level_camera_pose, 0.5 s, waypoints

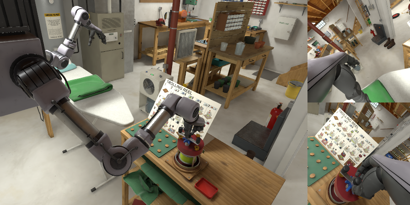R 209 595 740, 1 100 0, 57 0 82, 24, tips 15 27 124, 22 66 125, 5 66 125, -11 40 66, -27 38 59. L -368 390 1426, 0 100 0, -73 0 -68, 96, tips 15 12 123, 26 -105 124, 5 -106 125, -16 -106 122, -40 -102 103. Base. Camera 805, 4 51 86, 100 -7 0
R552649435501600500557500582024t500500500i500500500m500500500r500500500l500500500 L408597606500600500427500432096t500500500i500500500m500500500r500500500l500500500 B500500500

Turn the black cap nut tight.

R552648435499600500511500599018t500507499i500499500m500496500l500500499
